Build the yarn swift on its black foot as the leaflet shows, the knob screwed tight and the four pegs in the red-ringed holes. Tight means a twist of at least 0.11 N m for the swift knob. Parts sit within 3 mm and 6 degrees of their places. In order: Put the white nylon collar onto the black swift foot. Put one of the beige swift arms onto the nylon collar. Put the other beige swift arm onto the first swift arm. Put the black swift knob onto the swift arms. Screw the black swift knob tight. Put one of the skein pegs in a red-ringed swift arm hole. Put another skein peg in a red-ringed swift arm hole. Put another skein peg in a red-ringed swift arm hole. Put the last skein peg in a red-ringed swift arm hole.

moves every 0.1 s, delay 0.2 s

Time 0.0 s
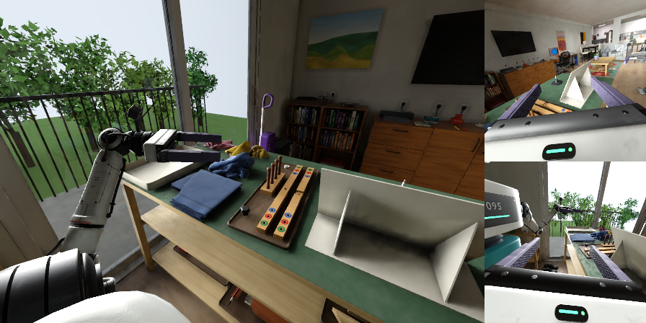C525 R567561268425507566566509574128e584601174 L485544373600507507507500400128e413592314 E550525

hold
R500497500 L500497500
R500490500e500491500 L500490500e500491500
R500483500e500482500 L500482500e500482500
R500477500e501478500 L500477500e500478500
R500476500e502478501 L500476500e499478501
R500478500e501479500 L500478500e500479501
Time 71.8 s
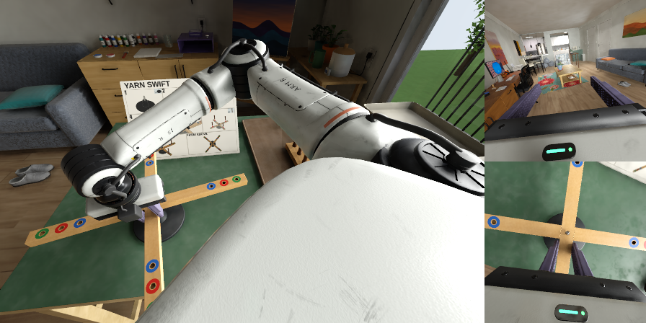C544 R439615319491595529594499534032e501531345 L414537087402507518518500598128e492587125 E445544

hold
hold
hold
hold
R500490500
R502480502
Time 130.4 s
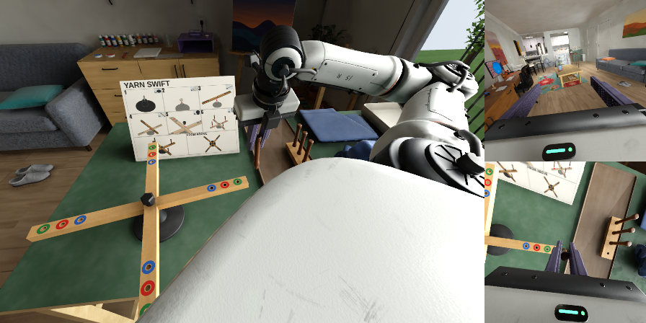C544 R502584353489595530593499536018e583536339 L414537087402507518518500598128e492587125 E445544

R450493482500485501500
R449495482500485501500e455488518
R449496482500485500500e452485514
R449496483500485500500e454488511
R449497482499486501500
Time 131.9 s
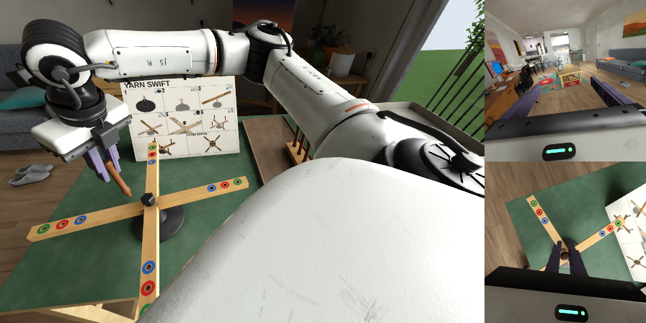C544 R417582323471595511535500594018e505526346 L414537087402507518518500598128e492587125 E445544

R450503482500486501500
R450504483500485501500
R453507484500486501500
R460511486500488502500
R470513490500491502500
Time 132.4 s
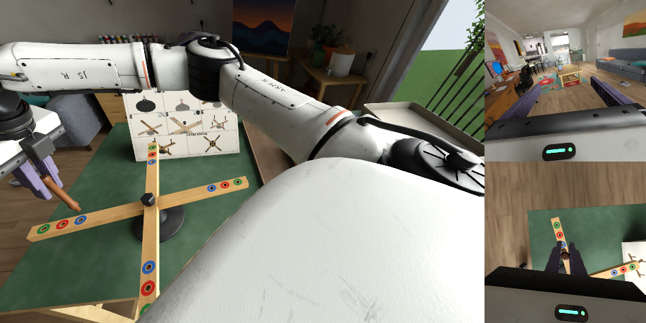C544 R390584313469595502508500600018e483529331 L414537087402507518518500598128e492587125 E445544

R483514496501494501500
R493511499501496501500
R498506501
hold
hold
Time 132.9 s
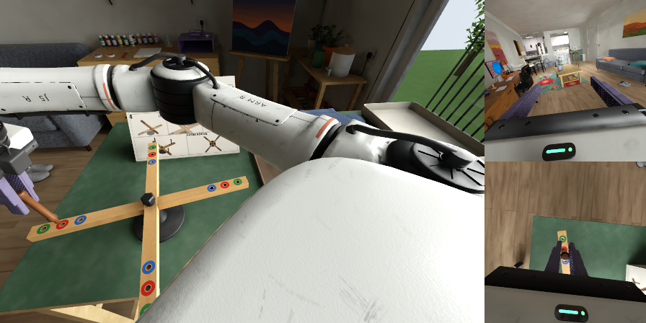C544 R381590310468595499496500600018e476532324 L414537087402507518518500598128e492587125 E445544

hold
hold
R501505500
R501510500
R501512500
R500511500
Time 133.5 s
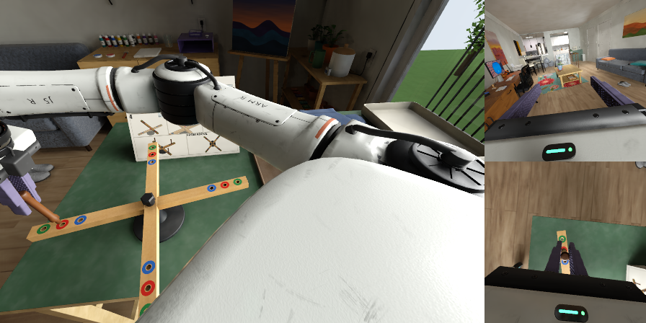C544 R381592310467595499497500600018e477533325 L414537087402507518518500598128e492587125 E445544

R500510500
R500508500
R500504500
R500501500
hold
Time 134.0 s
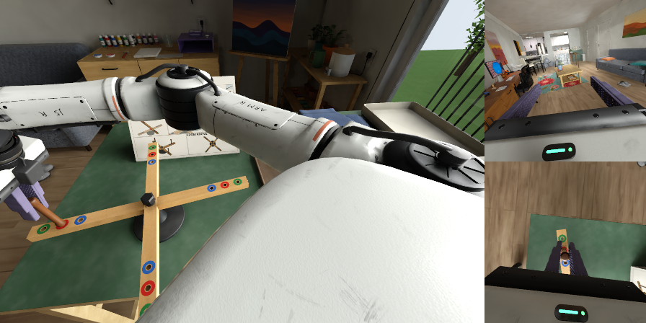C544 R381597310467595499497500600018e477536325 L414537087402507518518500598128e492587125 E445544

hold
R500501500
R500502500500500500518
hold
hold
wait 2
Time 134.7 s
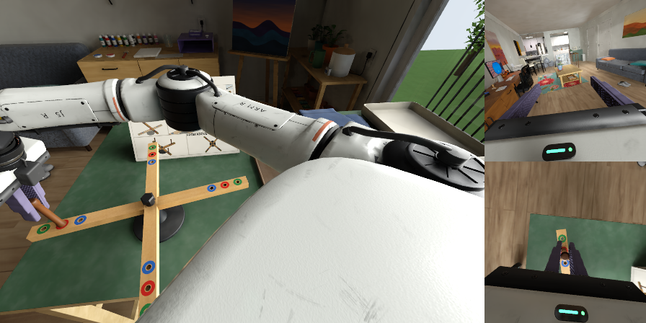C544 R381598310467595499497500600031e477536325 L414537087402507518518500598128e492587125 E445544

hold
hold
hold
R500490500
R500480500
R500474500
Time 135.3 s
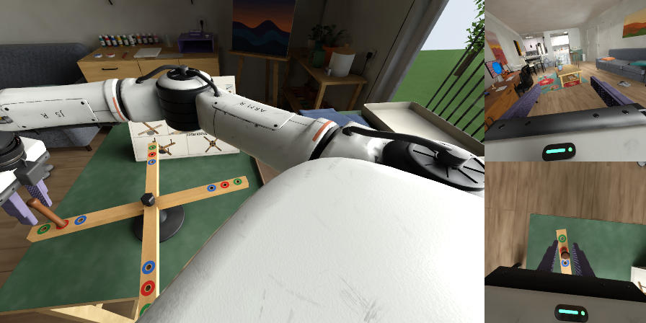C544 R381597310468595499497500600036e477535325 L414537087402507518518500598128e492587125 E445544

R501472500
R505472502500502500500
R512474506500505500500
R527481512499509500500
R541490519499512499500
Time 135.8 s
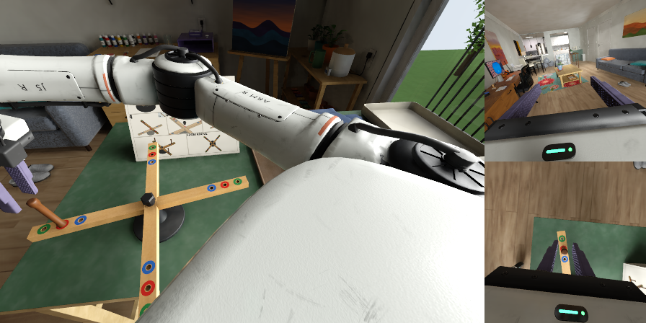C544 R383582311467594500499500600036e479528327 L414537087402507518518500598128e492587125 E445544

R548497522499513499500
R549502522499513499500
R549504521499513499500e540497526
R550505522499514498500
R550505522499514498500
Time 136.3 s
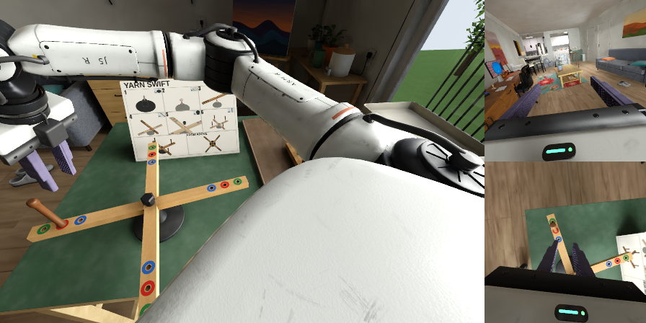C544 R406579321468594506522501598036e500526344 L414537087402507518518500598128e492587125 E445544

R550505522499513498500
R549504522499513498500
R549504521499514499500
R550504521500514499500
R550504522500513498500
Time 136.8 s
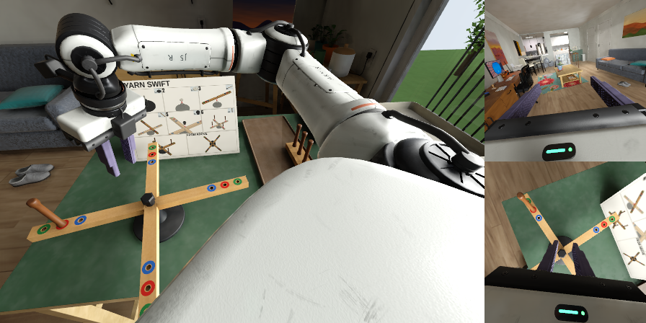C544 R434581333471595513546502589036e525527352 L414537087402507518518500598128e492587125 E445544

R550504522499513498500
R550505522499514499500
R550505521499514499500
R549504521499513498500
R549503521499513498500
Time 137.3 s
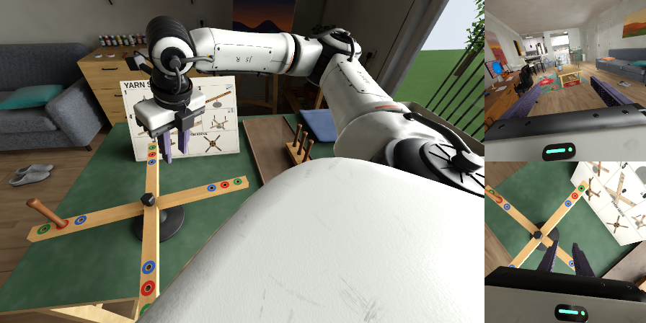C544 R462583345476595519568502573036e552531352 L414537087402507518518500598128e492587125 E445544

R549503521500513499500
R549504521500513499500
R549504521499514499500
R549504521499514499500
R549503521500513498500
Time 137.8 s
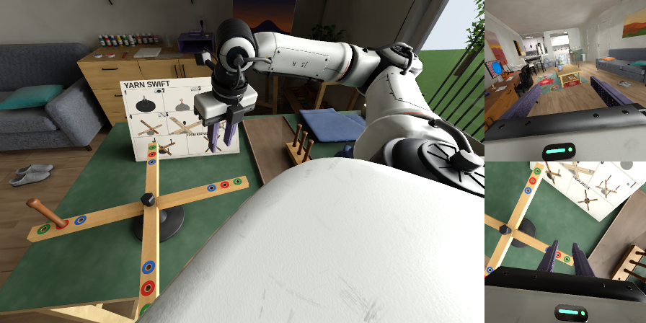C544 R489585356483596523584502554036e577535343 L414537087402507518518500598128e492587125 E445544

R549503521500513498500e532509475
R550504521499514499500e529510473
R550504520499514499500e528508473
R549503521500513499500e522507475
R549503521500513499500e519507476
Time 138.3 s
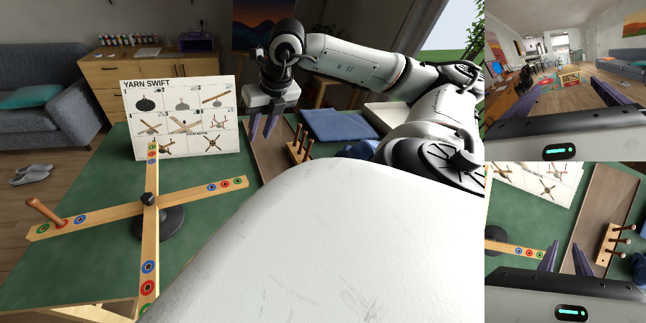C544 R517586368490596525595502530036e595539328 L414536087402507518518500598128e492587124 E445544

R549503521500514499500e516505478
R550505520500514499500e514504479
R548506519500513499500e512504481
R543509518500512499500e508502486
R537513516500511499500e506500489
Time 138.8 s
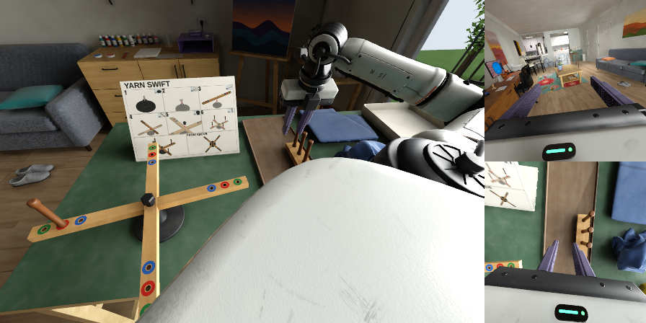C544 R545589379498597526600501504036e604543316 L414537087402507518518500598128e492587125 E445544

R524514510500508499500e504501493
R512513505500505499500
R504508502
R501502500501501500500
hold
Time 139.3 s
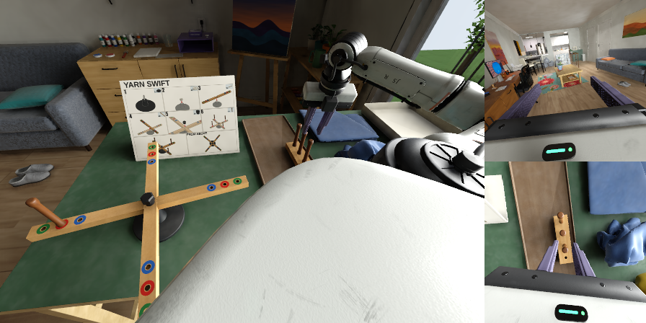C544 R559595385503597525599500489036e606543312 L414536087402507518518500598128e492587124 E445544

hold
R500511500
R500523499
R500530499
R500532500e499503500
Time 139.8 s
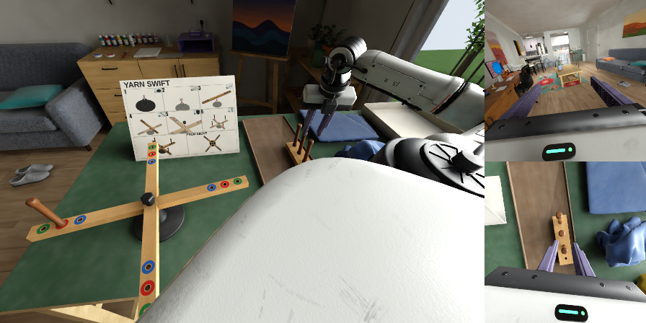C544 R559599385503597526599500488036e607543311 L414536087402507518518500598128e492587124 E445544

R500526500
R500517500
R500509500
hold
hold
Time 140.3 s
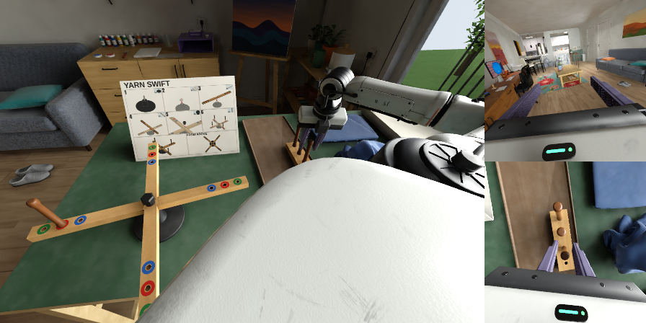C544 R559613384503597526599500488036e607544311 L414537087402507518518500598128e492587125 E445544

hold
R500499499500500500497
R500500500500500500496
R500500500
hold
R500500500500500500497
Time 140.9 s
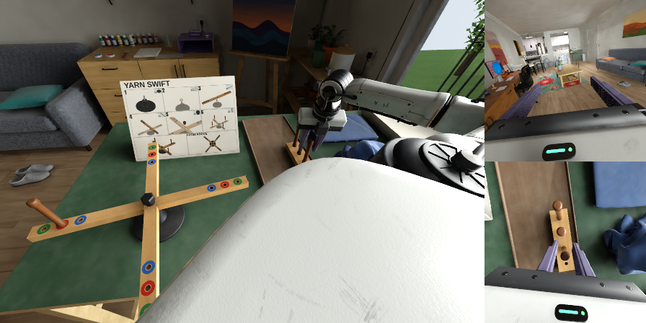C544 R559613384503597526599500488032e607544311 L414537087402507518518500598128e492587125 E445544

hold
R500500500500500500497
hold
R500500500500500500497
hold
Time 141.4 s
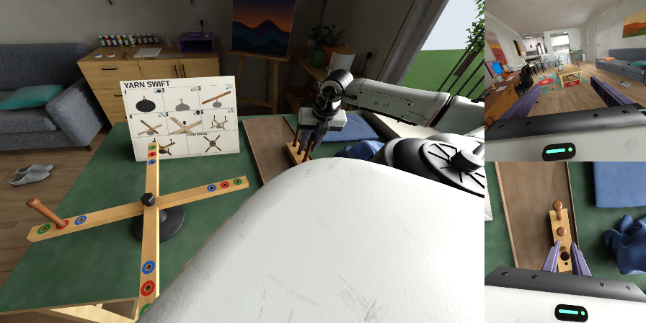C544 R559613384503597526599500488026e607544311 L414537087402507518518500598128e492587125 E445544

R500500500500500500497
hold
R500500500500500500497
hold
R500500500500500500497
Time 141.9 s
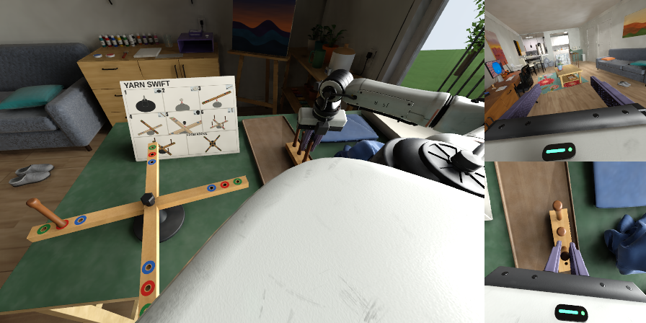C544 R559613384503597526599500488019e607544311 L414537087402507518518500598128e492587125 E445544

hold
R500495500
R500485500
R495477497500499500500
R487473492500497500500e498501503
R476474485500495500500e496503506
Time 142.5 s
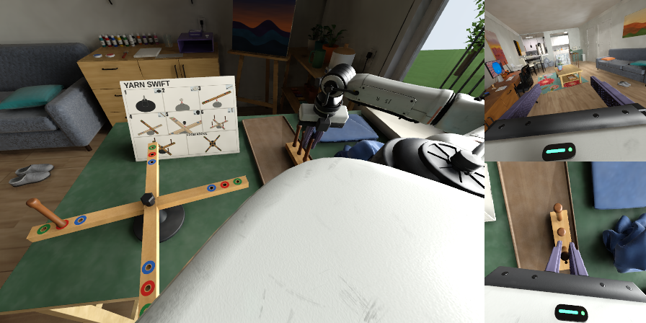C544 R558607384503597526599500489018e607543311 L414537087402507518518500598128e492587125 E445544

R465478479500494500500
R459483475499494500500
R457486473499494500500
R457487473500494500500e486499522
R457488473500494500500
